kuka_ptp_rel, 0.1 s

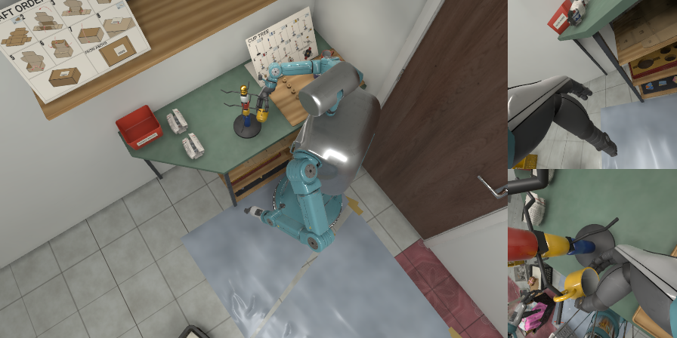R joints 29 40 -39 94 84 -71 73, 397 -118 924, -43 86 -28, 52 -2 -85, 60, tips 15 10 125, 24 85 126, 6 84 126. L joints -46 33 1 108 6 -21 27, 189 360 734, 0 0 -100, -100 0 0, 96, tips 15 12 123, 21 -106 124, 4 -106 125. Torso joints 390. Base. Camera -52 740 2586, 19 -31 -93, -89 -46 -3

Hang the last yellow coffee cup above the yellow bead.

R: PTP_REL {A1 0.19, A2 0.20, A3 0.23, A4 -0.39, A5 0.42, A6 -0.29, A7 -0.46}
R: GRIP(65.3)
R: SET_thumb({thumb_x 0.0, thumb_y -2.6, thumb_z 0.0})
R: SET_index({index_x 0.0, index_y 2.1, index_z 0.0})
R: SET_middle({middle_x 0.0, middle_y 2.5, middle_z 0.0})
